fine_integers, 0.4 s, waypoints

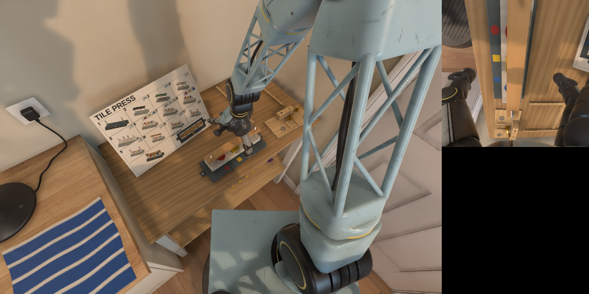R 487 162 922, 5 3 -100, 78 62 6, 139, tips 0 -82 176, 30 125 157, 0 80 179, -30 125 157. Base. Head 1 59. Camera 9 205 1645, 52 1 -85, 2 -100 0
48715,16192,92203,13544,27994,771,13901,0,-8242,17619,3034,12498,15678,0,7989,17855,-3034,12467,15694,0,0,0,224,10228

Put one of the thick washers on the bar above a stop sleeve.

50794,12751,95284,13148,28250,736,11218,0,-7095,17593,3034,12491,15691,0,6215,17792,-3034,12401,15731,-16,0,3,222,10253
